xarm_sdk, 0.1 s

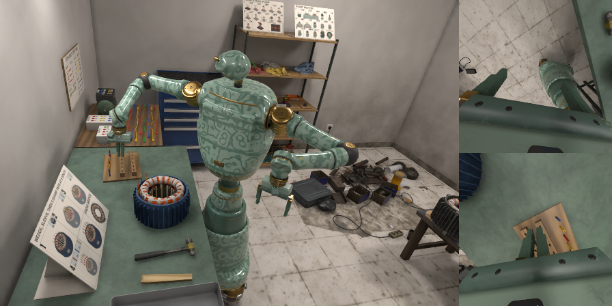R 342 -476 963, 9 7 -99, 56 -83 0, 7. L 338 358 1040, 0 -1 -100, 0 -100 1, 110. Base. Camera 1245 585 1772, -78 -38 -49, -49 86 11
right.set_servo_cartesian([342.1, -475.6, 963.3, -179.9, -6.5, 34.0])
right.set_gripper_position(50)
left.set_servo_cartesian([338.0, 358.3, 1039.7, 179.7, 0.3, 0.2])
left.set_gripper_position(850)
base.move(0.0, 0.0, 0.0)

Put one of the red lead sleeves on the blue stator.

right.set_servo_cartesian([337.2, -499.8, 957.8, -180.1, -7.2, 14.0])
right.set_gripper_position(64)
